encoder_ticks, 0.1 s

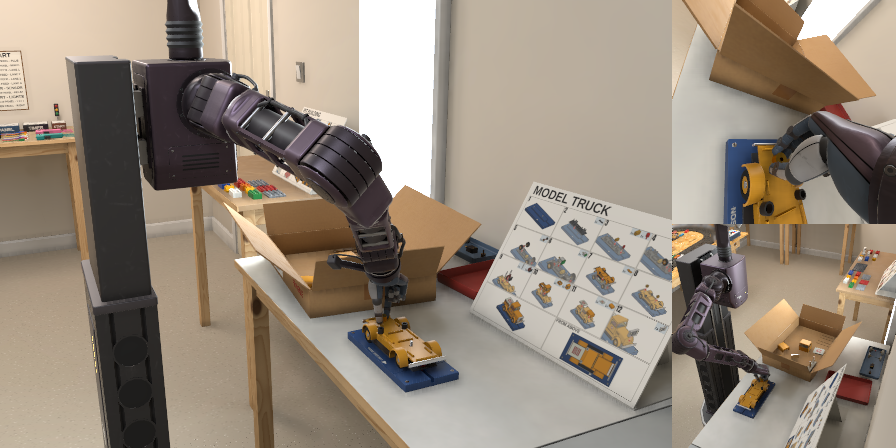R joints 63 77 -112 120 44 -18 16, 335 -226 56, 0 0 -100, 65 76 0, 9, tips 12 27 105, 20 47 105, 5 50 106, -8 35 48, -18 34 43. Torso joints 742. Base. Camera -217 -1262 575, 39 88 -28, 91 -41 -1
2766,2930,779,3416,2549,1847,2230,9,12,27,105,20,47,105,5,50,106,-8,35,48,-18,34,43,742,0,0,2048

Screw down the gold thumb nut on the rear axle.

2644,2939,899,3448,2343,1785,2483,0,14,40,101,19,42,103,5,42,102,-8,35,48,-18,34,43,742,0,0,2048
